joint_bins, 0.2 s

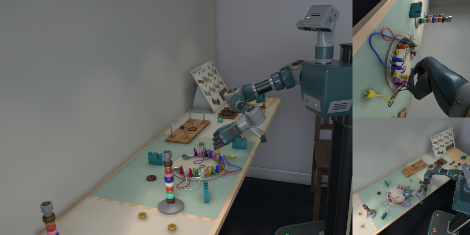R joints 67 22 -86 113 10 -95 28, 548 10 68, 48 -56 -67, 77 64 1, 0, tips 18 40 107, 19 50 108, 7 46 62, -10 44 55, -22 42 51. Torso joints 625. Base. Camera 937 1401 699, -15 -94 -32, -98 18 -6

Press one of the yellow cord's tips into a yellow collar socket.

128 128 128 128 128 128 128 1 128 128 128 128 128 128 128 128 128 128 128 128 128 128 128 128 128 128 128
